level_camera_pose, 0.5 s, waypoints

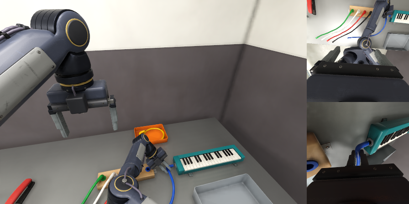R 80 740 486, 65 73 -23, 75 -55 38, 14. L -160 252 281, 0 100 0, 98 0 22, 110. Base. Camera 1629, 0 53 85, 100 0 0
R520685372565573477575445538014 L460563320500600500598500522110 B500500500

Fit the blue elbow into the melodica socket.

R520685372567568469574445539000
